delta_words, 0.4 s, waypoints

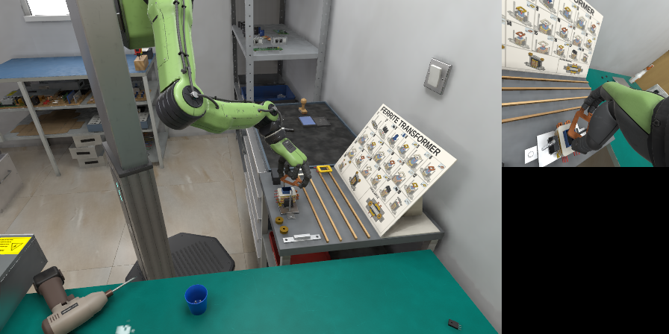R 127 562 800, 0 100 0, 80 0 -60, 60, tips 15 6 124, 24 81 126, 6 81 125, -10 38 62. Base. Camera 1519, 0 54 84, 100 1 0

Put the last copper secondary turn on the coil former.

R left 5 down 7 away 9 ccw 17 tipleft 1 close 15t501512500i500494500m500495499r500500500 B500500500
